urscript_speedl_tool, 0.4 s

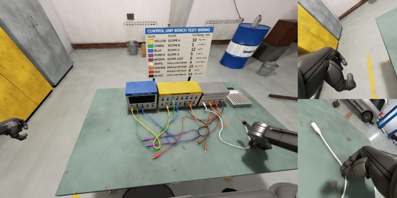R 573 592 223, 1 100 3, 100 -1 0, 0, tips 12 35 105, 20 41 105, 6 45 105, -9 35 49, -18 34 45. L -515 417 204, 4 100 3, 57 0 -82, 14, tips 14 -21 91, 14 -58 91, 5 -36 62, -9 -34 56, -18 -33 50. Base. Head -5 46. Camera 605, 0 72 69, 100 0 0

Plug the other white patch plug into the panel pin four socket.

speedl(in_tool([0.000, 0.000, 0.000, 0.00, 0.00, 0.00]), a=5) # right
rq_move(125) # right
set_thumb([0.000, -0.018, -0.003]) # right
set_index([-0.007, 0.036, -0.006]) # right
set_middle([-0.004, 0.015, -0.003]) # right
set_ring([0.000, -0.002, 0.007]) # right
set_little([-0.001, -0.001, 0.006]) # right
speedl(in_tool([-0.001, 0.000, 0.000, 0.00, 0.00, 0.00]), a=5) # left
rq_move(212) # left
set_thumb([0.000, 0.000, 0.000]) # left
set_index([0.000, 0.000, 0.000]) # left
set_middle([0.000, 0.000, 0.000]) # left
set_ring([0.000, 0.000, 0.000]) # left
set_little([0.000, 0.000, 0.000]) # left
set_base([0.000, 0.000, 0.000])
set_head([0.00, 0.00])
